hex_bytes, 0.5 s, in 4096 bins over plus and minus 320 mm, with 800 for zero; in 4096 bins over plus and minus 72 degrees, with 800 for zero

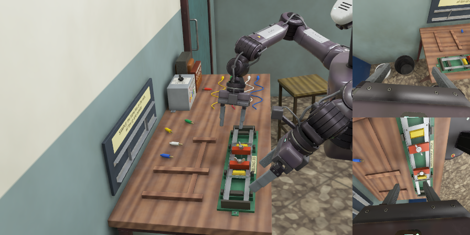R 145 673 1298, -18 94 -29, 95 8 -31, 60. L 155 552 796, -65 73 20, 37 8 93, 110. Base. Camera 854, -4 44 90, 100 9 0

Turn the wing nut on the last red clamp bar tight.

8098077FF800800800739800800800800800800000800800800
